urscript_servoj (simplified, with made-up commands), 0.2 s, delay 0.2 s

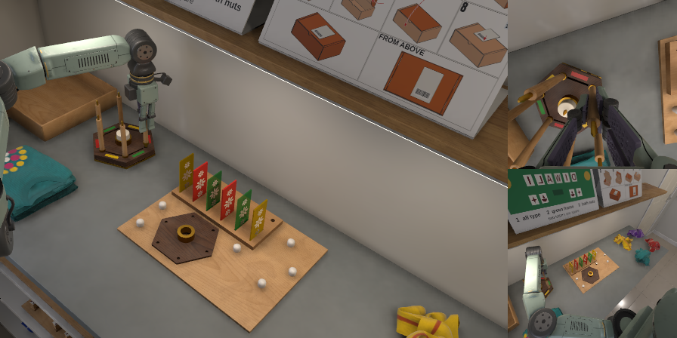R joints -55 108 92 79 72 91 -7, 792 146 113, 0 0 -100, -29 -96 0, 11. Torso joints 609. Base. Camera -28 -775 1025, 63 41 -66, 61 -79 9
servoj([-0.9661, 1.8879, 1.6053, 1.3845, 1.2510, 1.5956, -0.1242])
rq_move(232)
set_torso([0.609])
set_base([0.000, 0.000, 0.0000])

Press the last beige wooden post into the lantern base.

servoj([-0.9701, 1.8719, 1.6174, 1.3985, 1.2644, 1.5772, -0.1297])
rq_move(255)
set_base([0.000, 0.000, 0.0001])
